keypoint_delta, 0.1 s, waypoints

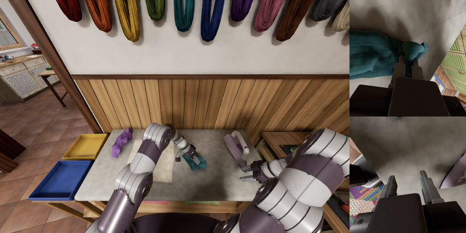R 382 660 297, -45 86 23, 47 1 88, 50. L 143 713 405, 58 78 -23, 45 -54 -71, 14. Base. Camera 1623, 0 63 77, 100 0 0

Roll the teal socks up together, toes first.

R500500500500500498500500498 L483517518516476489522479477 B501500500
